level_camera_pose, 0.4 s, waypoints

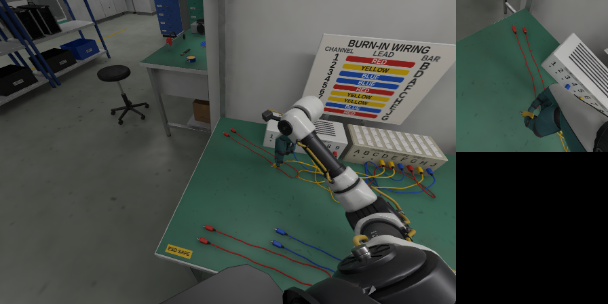R 190 514 439, -11 88 -46, 5 47 88, 1, tips 16 35 123, 16 58 125, 7 45 63, -11 43 56, -22 41 51. Base. Head -25 44. Camera 1435, 1 73 69, 100 -2 0
R547628360489588454505547588001t500500500i500500500m500500500r500500500l500500500 B500500500 E500500

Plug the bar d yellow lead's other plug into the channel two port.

R550628367482597483552524582000t502522491i504478490m500500501l501500501 E501500
